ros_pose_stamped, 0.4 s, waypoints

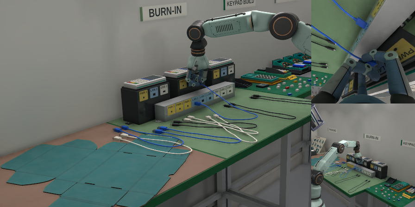R 626 169 900, 13 -16 -98, 99 1 13, 13, tips 0 27 98, 8 0 128, -8 0 128. Base. Camera -528 1545 1338, 69 -67 -27, -70 -71 -6
pose: {position: {x: 0.6261, y: 0.1686, z: 0.9000}, orientation: {x: 0.703, y: 0.704, z: -0.010, w: 0.103}}
gripper: {position: 0.0128}
thumb: {thumb_x: 0.0000, thumb_y: 0.0270, thumb_z: 0.0983}
index: {index_x: 0.0081, index_y: 0.0004, index_z: 0.1284}
middle: {middle_x: -0.0081, middle_y: 0.0004, middle_z: 0.1283}
base: {forward: 0.0000, left: 0.0000, turn_left: 0.000}

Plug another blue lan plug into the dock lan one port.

pose: {position: {x: 0.6420, y: 0.1694, z: 0.8990}, orientation: {x: 0.704, y: 0.701, z: 0.054, w: 0.099}}
gripper: {position: 0.0001}
thumb: {thumb_x: 0.0000, thumb_y: 0.0269, thumb_z: 0.0985}
index: {index_x: -0.0008, index_y: 0.0009, index_z: 0.1234}
middle: {middle_x: 0.0005, middle_y: 0.0011, middle_z: 0.1234}
base: {forward: -0.0001, left: 0.0000, turn_left: 0.000}
